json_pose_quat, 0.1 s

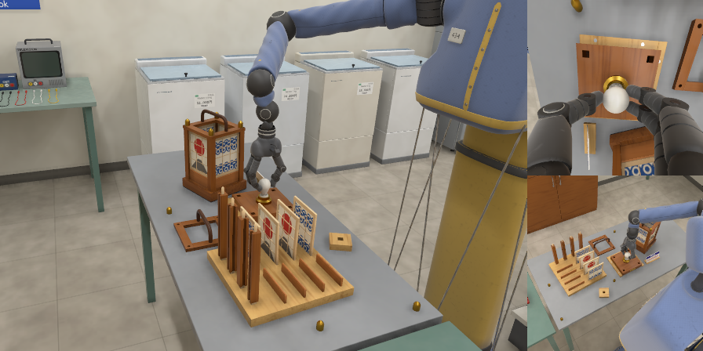R 656 -326 914, 0 1 -100, 100 -6 0, 35, tips 0 -30 176, 15 27 178, -15 29 177. Base. Camera 1362 958 1620, -43 -80 -42, -89 46 4
{"arm": {"position": [0.656, -0.326, 0.914], "rotation": [0.005, -0.729, -0.684, -0.002], "gripper": 0.035, "thumb": [0.000, -0.030, 0.176], "index": [0.015, 0.027, 0.178], "middle": [-0.015, 0.029, 0.177]}, "base": [0.000, 0.000, 0.000]}

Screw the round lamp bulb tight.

{"arm": {"position": [0.657, -0.326, 0.915], "rotation": [0.003, -0.753, -0.658, -0.003], "gripper": 0.021, "thumb": [0.000, -0.015, 0.172], "index": [0.015, 0.017, 0.175], "middle": [-0.015, 0.020, 0.175]}}
